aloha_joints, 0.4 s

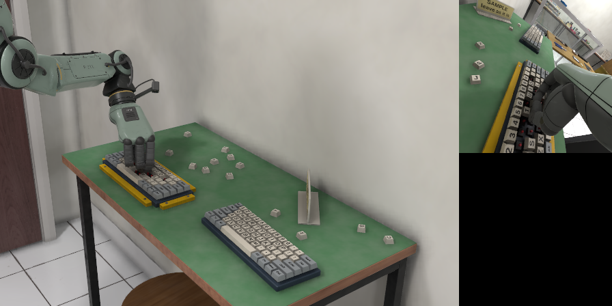R joints -58 14 66 -32 -105 127, 391 273 22, 3 -6 -100, 34 -94 6, 0, tips 22 48 126, 26 62 128, 8 52 83, -13 50 74. Torso joints 787. Base. Camera 506 -1043 650, 6 91 -41, 100 -7 1
[-1.015, 0.250, 1.149, -0.561, -1.837, 2.211, 0.00, 0.022, 0.048, 0.126, 0.026, 0.062, 0.128, 0.008, 0.052, 0.083, -0.013, 0.050, 0.074, 0.787, 0.000, 0.000, 0.000]

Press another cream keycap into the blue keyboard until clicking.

[-1.010, 0.266, 1.071, -0.546, -1.787, 2.234, 0.00, 0.023, 0.052, 0.126, 0.026, 0.058, 0.128, 0.008, 0.053, 0.078, -0.013, 0.050, 0.069, 0.785, 0.000, 0.000, 0.000]
